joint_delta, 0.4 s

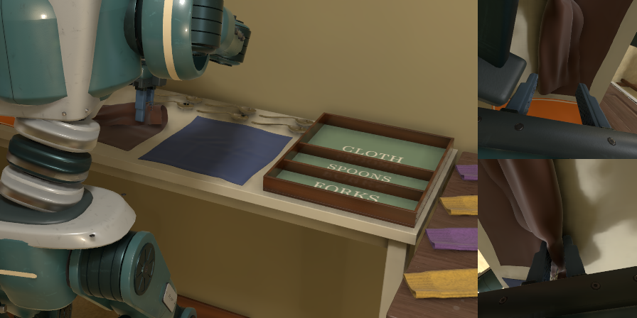R joints 66 3 -79 53 78 -90 -26, 487 3 21, -25 6 -97, 93 -25 -26, 18. L joints 69 18 -72 65 74 -103 -61, 512 126 83, -24 6 -97, -94 26 24, 55. Torso joints 377. Base. Camera -992 -493 719, 87 16 -46, 18 -98 1

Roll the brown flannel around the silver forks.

R500500500500500500500498 L501488496476501496490509 B500500500
